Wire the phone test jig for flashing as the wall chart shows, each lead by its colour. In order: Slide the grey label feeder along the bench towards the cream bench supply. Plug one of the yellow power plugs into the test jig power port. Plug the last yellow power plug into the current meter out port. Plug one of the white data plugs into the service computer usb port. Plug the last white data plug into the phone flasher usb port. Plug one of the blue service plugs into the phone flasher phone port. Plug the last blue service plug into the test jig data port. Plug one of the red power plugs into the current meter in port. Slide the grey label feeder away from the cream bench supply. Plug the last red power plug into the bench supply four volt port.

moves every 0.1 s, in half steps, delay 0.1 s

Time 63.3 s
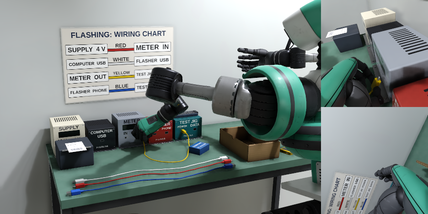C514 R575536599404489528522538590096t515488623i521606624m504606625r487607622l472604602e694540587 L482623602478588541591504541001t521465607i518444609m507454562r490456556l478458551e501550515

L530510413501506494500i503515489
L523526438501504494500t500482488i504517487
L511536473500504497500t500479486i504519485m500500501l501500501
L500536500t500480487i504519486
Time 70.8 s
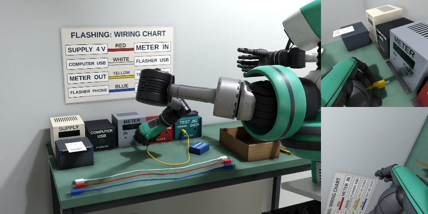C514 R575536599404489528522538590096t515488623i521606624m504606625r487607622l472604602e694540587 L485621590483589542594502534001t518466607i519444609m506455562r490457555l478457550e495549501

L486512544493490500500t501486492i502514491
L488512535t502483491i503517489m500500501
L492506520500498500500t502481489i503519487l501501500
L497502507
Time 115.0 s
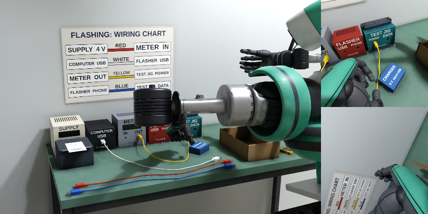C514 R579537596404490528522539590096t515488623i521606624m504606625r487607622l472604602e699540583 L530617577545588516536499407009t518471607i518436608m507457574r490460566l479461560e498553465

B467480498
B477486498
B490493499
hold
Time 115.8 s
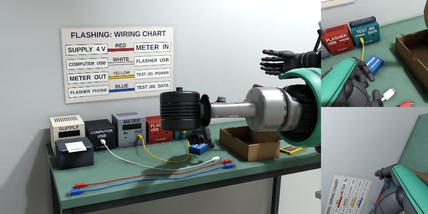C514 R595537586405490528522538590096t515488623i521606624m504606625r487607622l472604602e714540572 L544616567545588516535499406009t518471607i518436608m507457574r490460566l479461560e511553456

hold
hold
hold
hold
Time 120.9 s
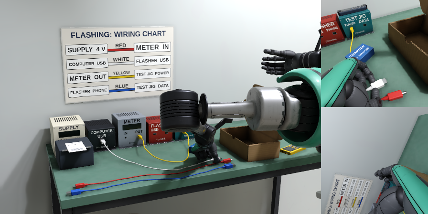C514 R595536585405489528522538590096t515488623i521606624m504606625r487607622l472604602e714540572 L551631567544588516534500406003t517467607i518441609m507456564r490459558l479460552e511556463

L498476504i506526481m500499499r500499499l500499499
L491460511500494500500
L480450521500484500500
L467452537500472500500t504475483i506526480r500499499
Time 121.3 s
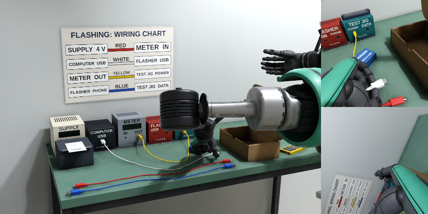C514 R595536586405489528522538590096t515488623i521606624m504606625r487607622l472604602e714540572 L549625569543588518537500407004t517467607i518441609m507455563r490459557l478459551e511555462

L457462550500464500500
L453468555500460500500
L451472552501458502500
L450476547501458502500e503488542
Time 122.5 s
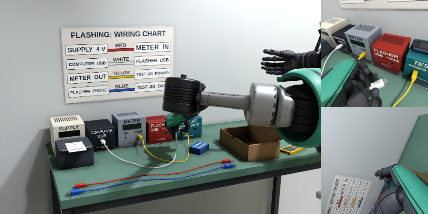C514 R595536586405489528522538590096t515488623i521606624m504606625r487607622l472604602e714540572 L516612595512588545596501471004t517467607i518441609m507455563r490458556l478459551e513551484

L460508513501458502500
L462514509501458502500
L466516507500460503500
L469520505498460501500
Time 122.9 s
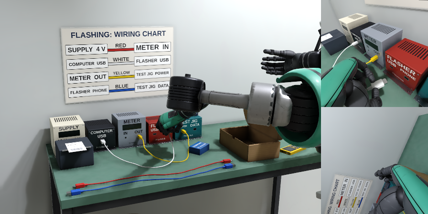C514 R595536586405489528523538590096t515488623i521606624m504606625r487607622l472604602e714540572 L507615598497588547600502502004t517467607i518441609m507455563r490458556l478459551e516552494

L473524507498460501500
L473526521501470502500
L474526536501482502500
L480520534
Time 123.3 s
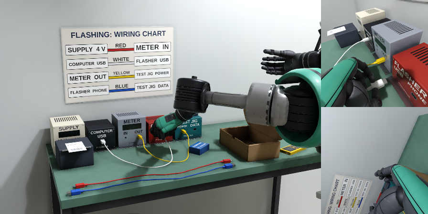C514 R595536586405489529523538590096t515488623i521606624m504606625r487607622l472604602e714540572 L500620601485588544596503527004t517467607i518441609m507455563r490458556l478459551e521555504

L488512525500498500500
L495504513
hold
hold
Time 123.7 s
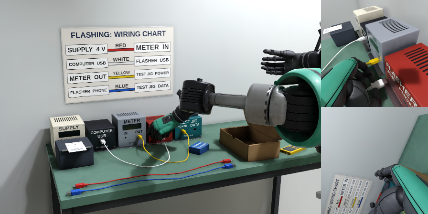C514 R595536586405489528522538590096t515488623i521606624m504606625r487607622l472604602e714540572 L497623606484588544596503529004t517467607i518441609m507455563r490458556l478459551e526558511

L500500500
L496502505496498501500
L494502509493498500500
L496502512494498499500
L497500509
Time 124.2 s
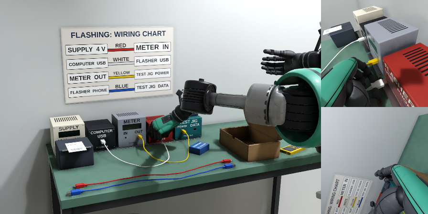C514 R595536586405489528522538590096t515488623i521606624m504606625r487607622l472604602e714540572 L497623607483590541595504530004t517467607i518441609m507455563r490458556l478459551e528558513

L499498508
L499496508
hold
hold
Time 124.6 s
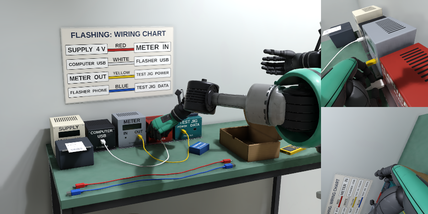C514 R595536585405489528522538590096t515488623i521606624m504606625r487607622l472604602e714540572 L496623608483590540595504531004t517467607i518441609m507455563r490458556l478459551e530559515

hold
L499498506
L501498502
L503496498
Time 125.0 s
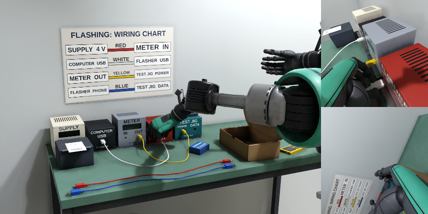C514 R595536585405489528522538590096t515488623i521606624m504606625r487607622l472604602e714540572 L496623608483590540595504531004t517467607i518441609m507455563r490458556l478459551e530559515

L506494491
Le494488492
L501498494
L502498499
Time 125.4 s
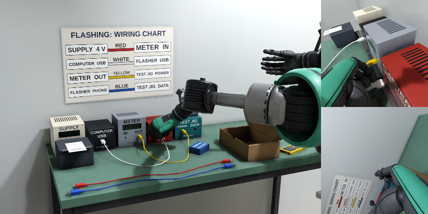C514 R595536586405489528522538590096t515488623i521606624m504606625r487607622l472604602e714540572 L497622607483590540595504530004t517467607i518441609m507455563r490458556l478459551e528557514

hold
hold
L498500501503502500500
L498500504
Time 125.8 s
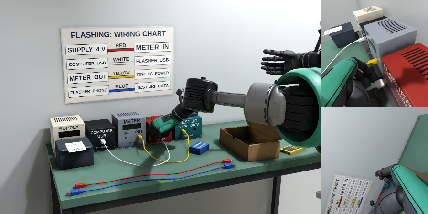C514 R595536586405489528522538590096t515488623i521606624m504606625r487607622l472604602e714540572 L497622607483590540595504530004t517467607i518441609m507455563r490458556l478459551e528557514

L498502504
L499500508
L499498508
L500496507
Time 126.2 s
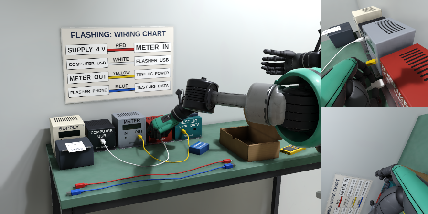C514 R595536586405489528522538590096t515488623i521606624m504606625r487607622l472604602e714540572 L496623608484590541595504530004t517467607i518441609m507455563r490458556l478459551e529557514

L499496506
hold
hold
L501496512504490495500
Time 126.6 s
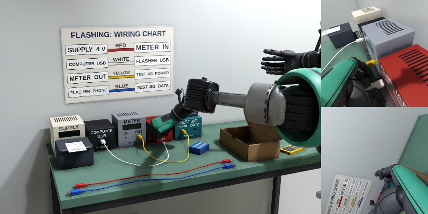C514 R595536585405489528522538590096t515488623i521606624m504606625r487607622l472604602e714540572 L496623609484590541595504530004t517467607i518441609m507455563r490458556l478459551e529558515

L500494517506482491500
L500494522504482492500
L500496522504486495500
L501498519502494496500
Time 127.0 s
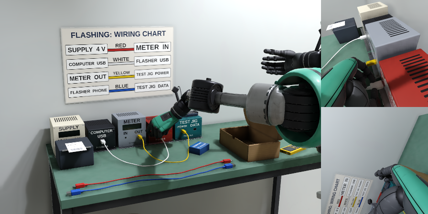C514 R595536585405489528522538590096t515488623i521606624m504606625r487607622l472604602e714540572 L496622610483589541591499541004t515466606i518440609m507455563r490458556l478459551e533559518

hold
hold
hold
L503502515502498499500
L503504518502496496500
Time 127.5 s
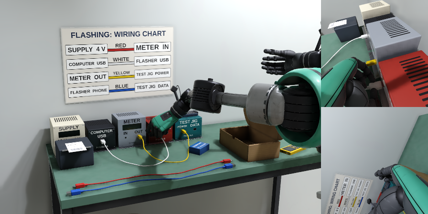C514 R595536585405489528522538590096t515488623i521606624m504606625r487607622l472604602e714540572 L496622610483589541590497543003t514466606i518440610m507455563r490458556l478459551e534559520

hold
hold
hold
hold
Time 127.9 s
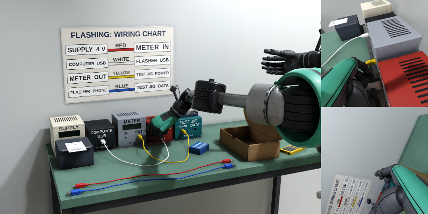C514 R595536585405489528522538590096t515488623i521606624m504606625r487607622l472604602e714540572 L495622611483589542589496545003t513465606i518440610m507455563r490458556l478459551e536560521

hold
L505500514499506508500
L506500515496510515500
L504500517495508511500
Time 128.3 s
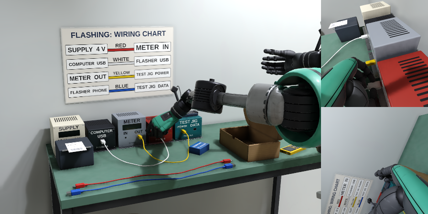C514 R595536585405489528522538590096t515488623i521606624m504606625r487607622l472604602e714540572 L495622611480589541590500544003t513465605i518439610m507455563r490458556l478459551e536560521

L503500518
hold
hold
hold
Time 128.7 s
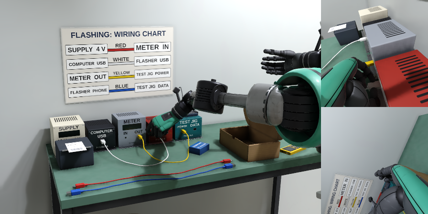C514 R595536585405489528522538590096t515488623i521606624m504606625r487607622l472604602e714540572 L495622612478589540591504542003t514465606i518439610m507455563r490458556l478459551e537560522

L505500507t505482489i505522485r500499500
L504500502t502493497i502509496
L503500500t500501500i500499500r500501500
Lr500501500
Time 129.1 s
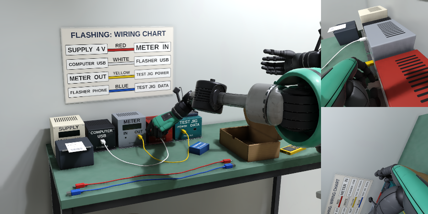C514 R595536586405489528522538590096t515488623i521606624m504606625r487607622l472604602e714540572 L495622612478589540591504541003t515465606i518439610m507455563r490457556l478459551e536560521

Lt499502500i499498500
L504498502500500500500t500503501i500498500
L504488499t500504500i500497499
L505478497t500502500i500497499
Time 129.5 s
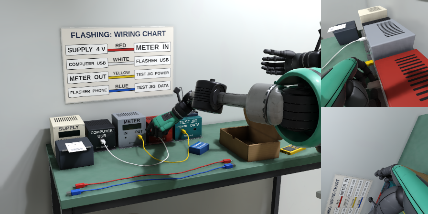C514 R595536586405489528522538590096t515488623i521606624m504606625r487607622l472604602e714540572 L496622612478589540591504541008t514468606i517435611m507455563r490458556l478459551e536560521

L510466486500508500500
L516464474500516500500t501500500i500499499m500501505r500502502l501502502
L526476464502528499500t502500500i500501499m500502507r500501506l500502505
L536492460502542499500i500502499m500502507r500500505l500502505
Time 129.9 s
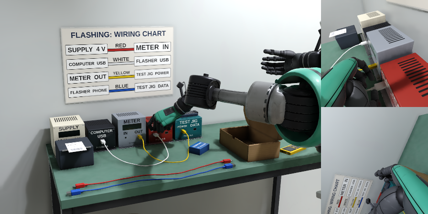C514 R595536586405489528522538590096t515488623i521606624m504606625r487607622l472604602e714540572 L499615609482589542594504533010t515470606i517433609m507456565r490459557l479460552e530555516

L544500455499548498500t502500500i500502499m500500506r500500504
L551502450499548498500m500499505
L554504445500548497500r500500502l501500502
L558502440500550497500r500500502
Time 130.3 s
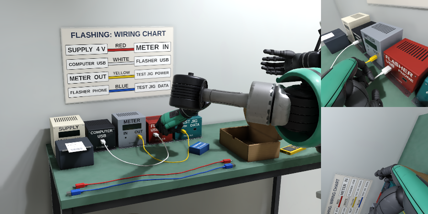C514 R595536586405489528522538590096t515488623i521606624m504606625r487607622l472604602e714540572 L510615598498589546600503499009t517470606i517435608m507456573r490460562l478461556e518551498

L562502435499550498500t500501501
L565502433499548498500r500500502l500500502
L567504429500548497500
L568504423500548497500r500500502
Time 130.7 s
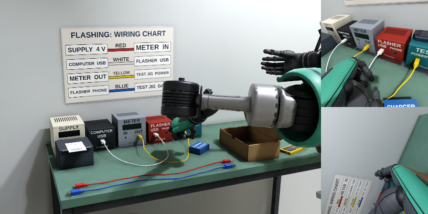C514 R595536586405489528522538590096t515488623i521606624m504606625r487607622l472604602e714540572 L524615584515589544593502464009t517470607i518435608m507456574r490460565l479461559e512552479

L567504421499546498500
L566504420499544498500
L565504418498542497500
L562504418498542497500
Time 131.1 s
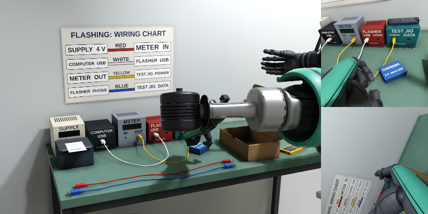C514 R595536586405489528522538590096t515488623i521606624m504606625r487607622l472604602e714540572 L540616567529588536576501435010t517471607i518435608m507456574r490460566l479461560e511555459

L557502421499538498500
L551502430499534498500
L538502449499524498500
L522502468499514498500e516508467
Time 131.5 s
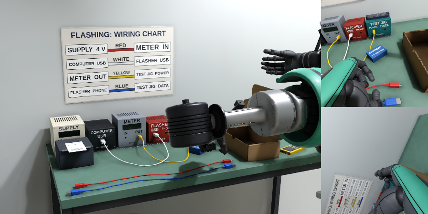C514 R595536585405489528522538590096t515488623i521606624m504606625r487607622l472604602e714540572 L552616551538588527557500418010t517471607i518435608m507456574r490460566l479461560e515557441

L509502484499508498500e510510483
hold
hold
hold
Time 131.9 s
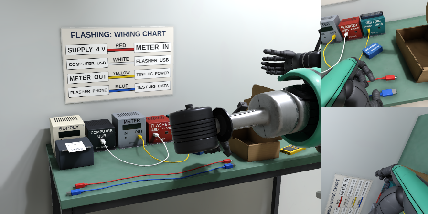C514 R595536586405489528522538590096t515488623i521606624m504606625r487607622l472604602e714540572 L554616548540588525553500415010t517471607i518435608m507456574r490460566l479461560e517559436

L509516503t500503500i500498500
L519532506500502500500t500504500i500496500
L523540508
L520544508
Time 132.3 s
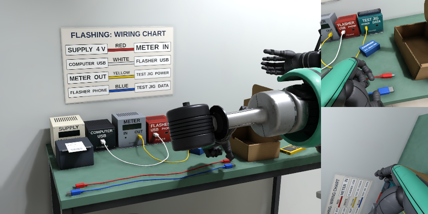C514 R595536586405489528522538590096t515488623i521606624m504606625r487607622l472604602e714540572 L557621549541588524552500414014t517474607i518433608m507456574r490460566l479461560e516558439

L511540505
L504528502
L502514499
hold
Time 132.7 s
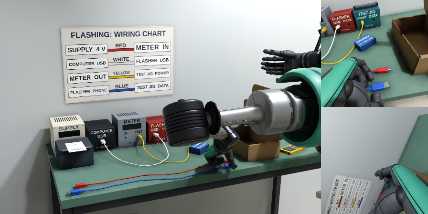C514 R595536586405489528522538590096t515488623i521606624m504606625r487607622l472604602e714540572 L559628550541588524552500415016t517474607i517431608m507456574r490460566l479461560e513558446

L500500500
hold
L499500498
L499504498498500501500
L499506498
L500508500
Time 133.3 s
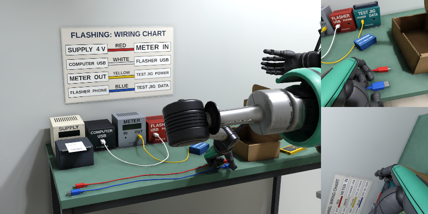C514 R595536586405489528522538590096t515488623i521606624m504606625r487607622l472604602e714540572 L559629549540588524552500415016t517474607i517431608m507456574r490460566l479461560e513558446

L500510500501500502500
L500510500
L500508500
L500500500
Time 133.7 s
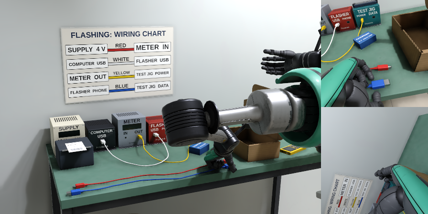C514 R595536586405489528522538590096t515488623i521606624m504606625r487607622l472604602e714540572 L559631549540589524552500414016t517475607i517431608m507456574r490460566l479461560e513558447

L500498500
hold
hold
hold
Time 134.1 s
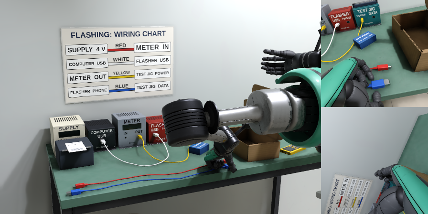C514 R595536586405489528522538590096t515488623i521606624m504606625r487607622l472604602e714540572 L559631549540589524552500415016t517475607i518431608m507456574r490460566l479461560e513558447

hold
Lt500498500i500502500
Lt500495500i500505500
Li500505500
Li500505500
Lt500498500i500505500
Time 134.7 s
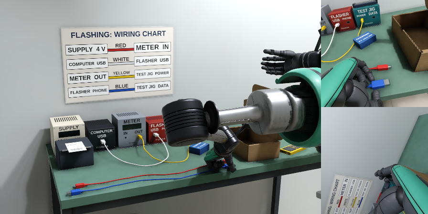C514 R595536586405489528522538590096t515488623i521606624m504606625r487607622l472604602e714540572 L559631549540589524552500415009t517470607i518436608m507456574r490460566l479461560e513558447

Li501505500
Lt500498500i501505500
Lt500497500i501505500
L500500500t500498498i500503498
L500502500t501489494i502511493m500500498r500500498l500499498
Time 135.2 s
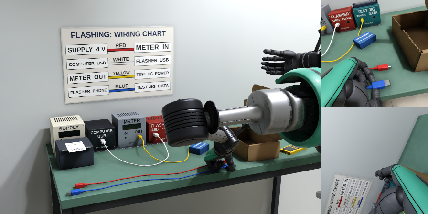C514 R595536586405489528522538590096t515488623i521606624m504606625r487607622l472604602e714540572 L559631549540589524552500415005t517468607i519441609m507456574r490460566l479461560e513558447

Lt503480487i504519486m500500497r500500497l501500497
L500502500t503476485i505521484l501500497
Lm500500497r500500497l501499497
Lt502475484i505524483m500500497r499500497l501500497
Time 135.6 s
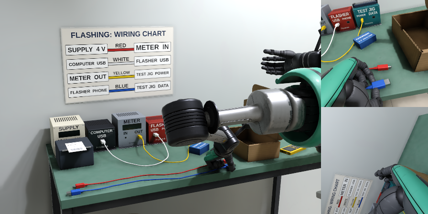C514 R595536586405489528522538590096t515488623i521606624m504606625r487607622l472604602e714540572 L559631549540589524552500415003t518467606i519442608m507456571r491460564l479461557e513558447

Lm500500497l500500498
Lm500500497r500500497l500500498
hold
Li505524482m500500497r500499497l500499498
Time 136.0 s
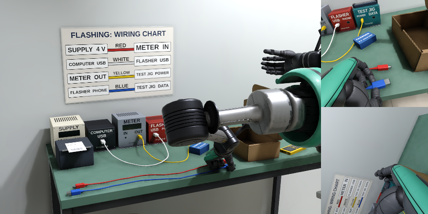C514 R595536585405489528522538590096t515488623i521606624m504606625r487607622l472604602e714540572 L559631549539589524552500414003t518467607i519442608m507456568r490460560l479461554e513558447

hold
L500498500m500500497r500499498l500499498
L500490500
L501480502
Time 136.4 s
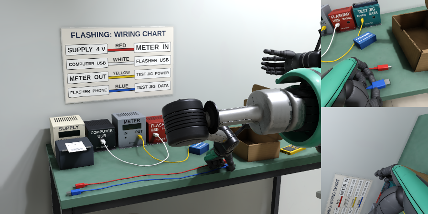C514 R595536586405489528522538590096t515488623i521606624m504606625r487607622l472604602e714540572 L559631549540589524552500415003t518467607i519442609m507456564r490459557l479459552e513558447

L494464512500494500500m500499499r499499499l500499499
L482448527500486500500
L467448550500474500500
L453456569500464500500
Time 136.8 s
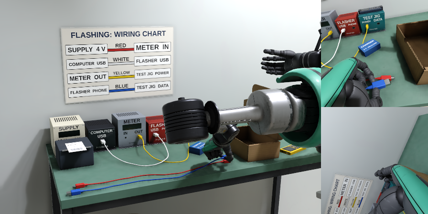C514 R595536585405489528522538590096t515488623i521606624m504606625r487607622l472604602e714540572 L556622554538589527558500419003t518467607i519442609m507455563r490458556l478458551e513557447

L449464577500458500500
L447470574501456502500
L448476568501456502500
L450480564501456502500
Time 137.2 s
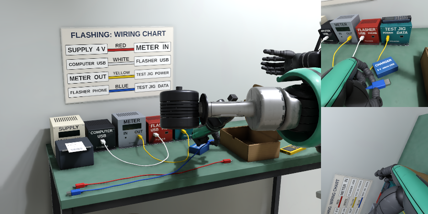C514 R595536586405489528523538590096t515488623i521606624m504606625r487607622l472604602e714540572 L544615570527589537581500441003t518467607i519442609m507455563r490458556l478458551e511554462

L449486560502456503500
L451492556501456502500
L453494552501456502500e514488573
L454494546501458502500e519488572
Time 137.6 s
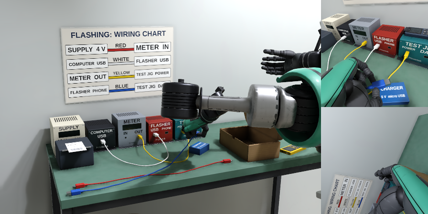C514 R595536586405489529523538590096t515488623i521606624m504606625r487607622l472604602e714540572 L532613583513589544595501470003t518467607i519442609m507455563r490458556l478458551e512552478

L458498541501458502500
L461504539500456503500
L463508538500456503500
L468514535501456502500
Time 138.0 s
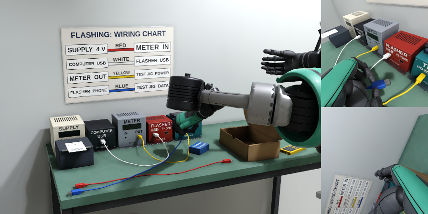C514 R595536586405489529523538590096t515488623i521606624m504606625r487607622l472604602e714540572 L522613593497589546600502503003t518467607i519442609m507455563r490458556l478458551e516551493

L470520531501456502500
L475524530500458503500
L475528537500466503500
L476530546500478500500
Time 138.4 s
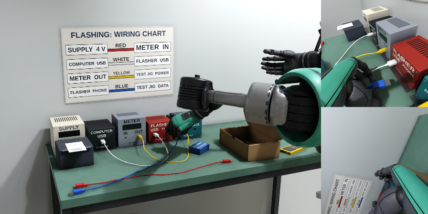C514 R595536586405489529523538590096t515488623i521606624m504606625r487607622l472604602e714540572 L515618600482589543594503534003t518467607i519442609m507455563r490458556l478458551e524555508

L481522543500488500500
L487514534
L493506517
hold
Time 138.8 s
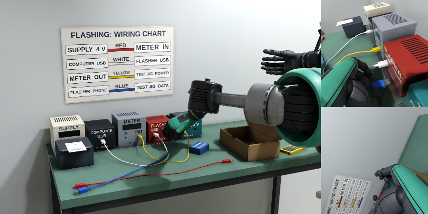C514 R595536586405489528523538590096t515488623i521606624m504606625r487607622l472604602e714540572 L511623608479589541591503542003t518467607i519442609m507455563r490458556l478458551e533559518

hold
hold
L494502509501498502500
L490504517501496502500
